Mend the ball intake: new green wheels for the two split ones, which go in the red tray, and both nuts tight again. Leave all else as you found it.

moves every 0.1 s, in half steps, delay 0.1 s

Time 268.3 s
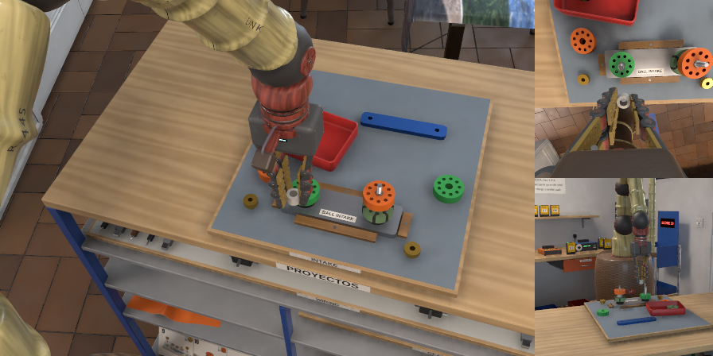C551 R491684396500600501594500467020e458538332

R519486554
R510510530
R503514508502500499500
hold
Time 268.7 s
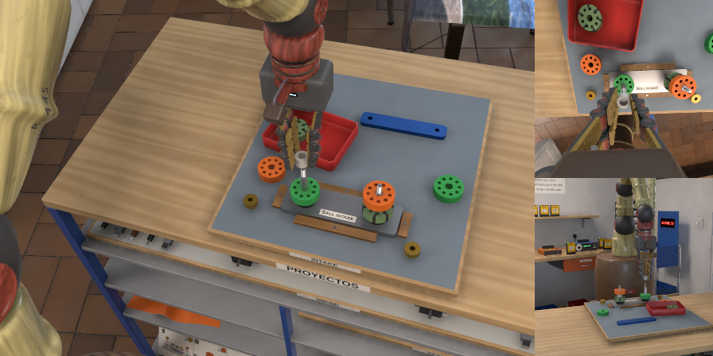C551 R495679407499600499594500467020e460540337

R500494497
hold
R502500499
R502516499
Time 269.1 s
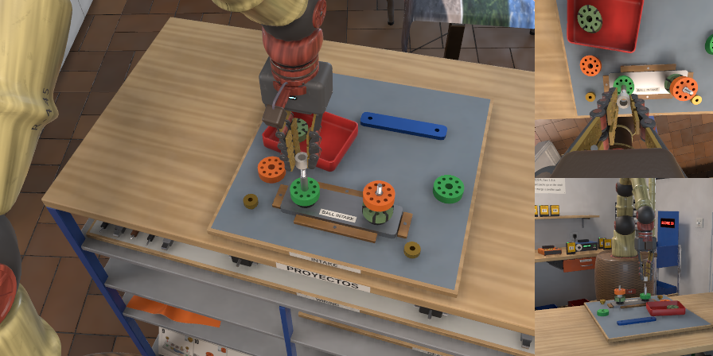C551 R495680407500600500594500467020e460540338

R502530499
R500538497
R500532497
R500518497
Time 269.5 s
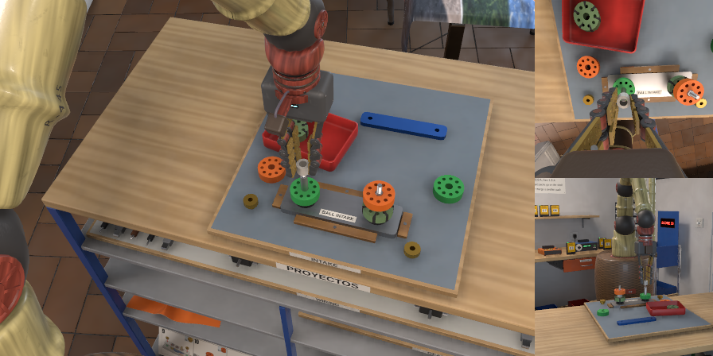C551 R495685407500600500594500467020e461542341

hold
hold
hold
R500514497
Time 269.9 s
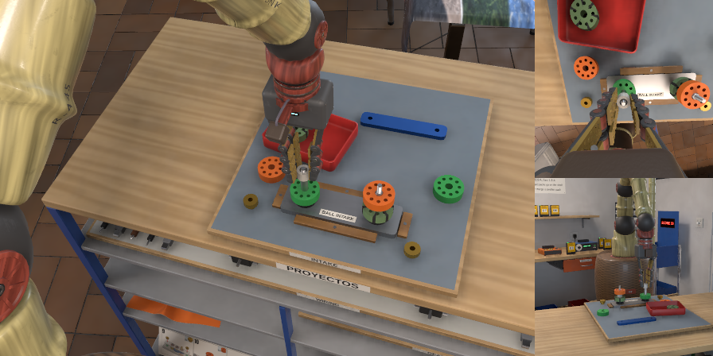C551 R495688407500600500594500467020e462543342

R500530497
R500538497
R500530497500500500518
R499518496
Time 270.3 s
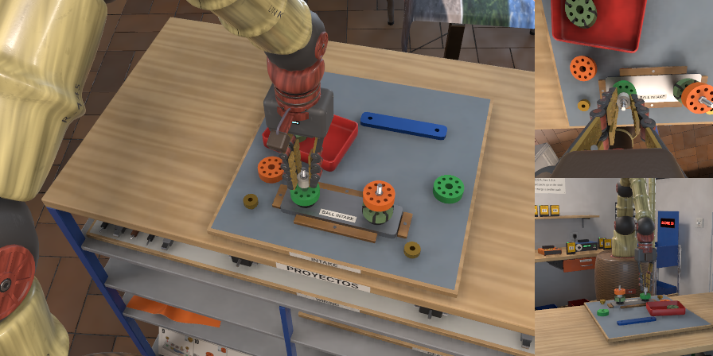C551 R495693407500600500594500467020e463546344

R499506496
hold
hold
hold
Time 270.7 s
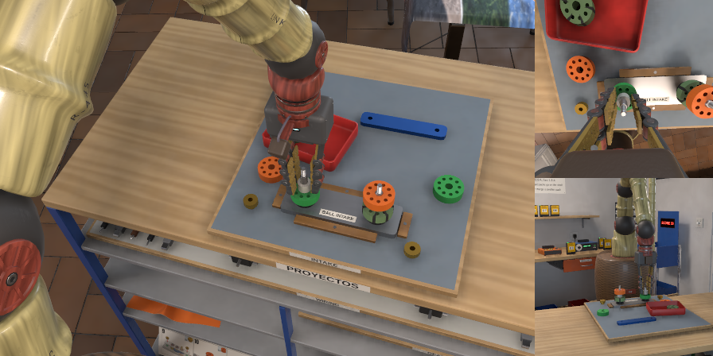C551 R495696407500600500594500467029e464547346

hold
hold
hold
R500474497
R499448498500500500527
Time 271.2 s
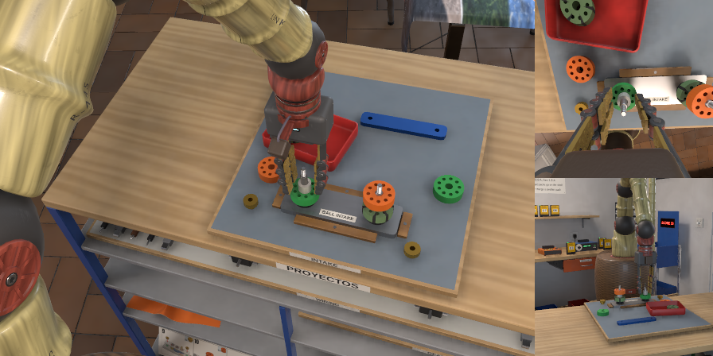C551 R495696407500600500594500467038e464547346

R497416502
R490404510
R478422530
R464462548500500500500
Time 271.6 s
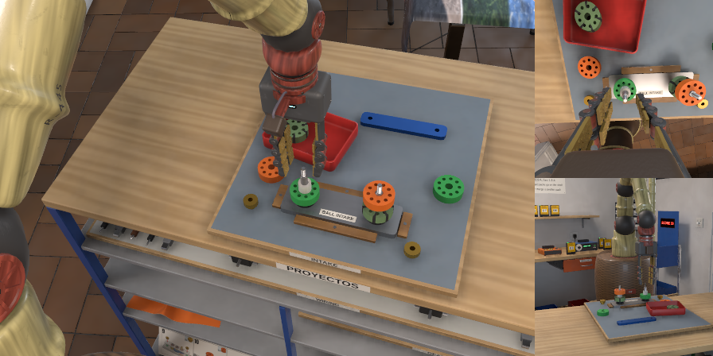C551 R494682408500600500594500467044e460541339

R452520562
R450562566
R457582553
R468576537
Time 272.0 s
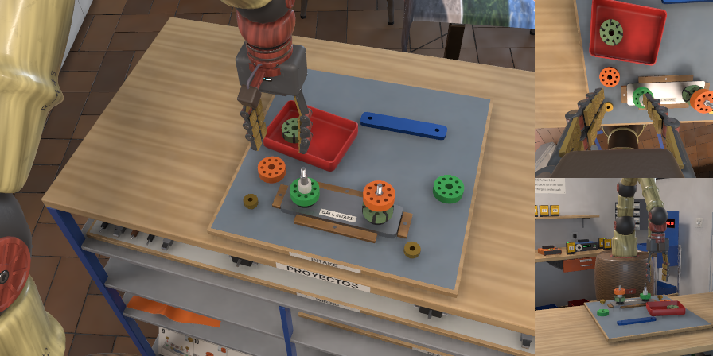C551 R485683420500600499594499467065e457544347

R482556519
R490538507
R498518501
R499506498
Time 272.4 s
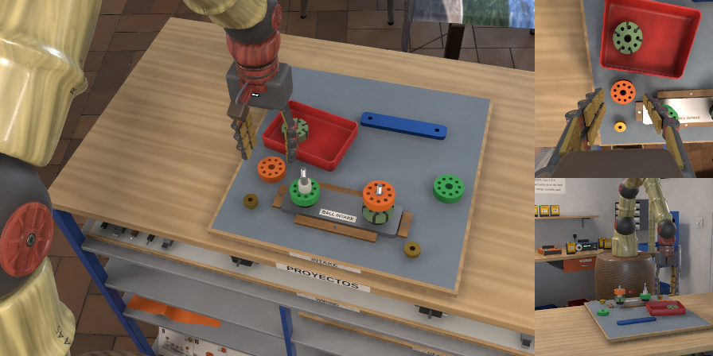C551 R480696426500600499594499467065e457552355

hold
hold
R500516497
R500536497
